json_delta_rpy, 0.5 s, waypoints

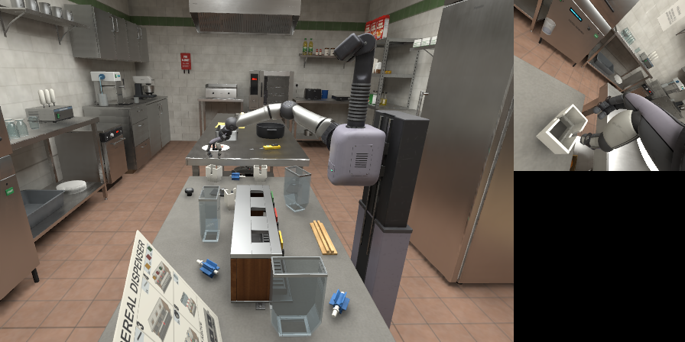R 622 -434 135, 0 0 -100, 91 -42 0, 38, tips 13 14 105, 20 65 106, 5 65 106, -8 34 56. Base. Camera 436 1031 563, -2 -94 -33, -100 2 2

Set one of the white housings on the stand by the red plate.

{"arm": {"position": {"x": 5.1, "y": 12.1, "z": -22.9}, "rotation": {"roll": 0.0, "pitch": 0.0, "yaw": 0.2}, "grip": 1.00, "thumb": {"thumb_x": 0.0, "thumb_y": -24.9, "thumb_z": -1.9}, "index": {"index_x": 0.1, "index_y": 23.3, "index_z": -1.4}, "middle": {"middle_x": 0.0, "middle_y": 24.0, "middle_z": -0.9}, "ring": {"ring_x": 0.0, "ring_y": 0.1, "ring_z": -0.6}}}
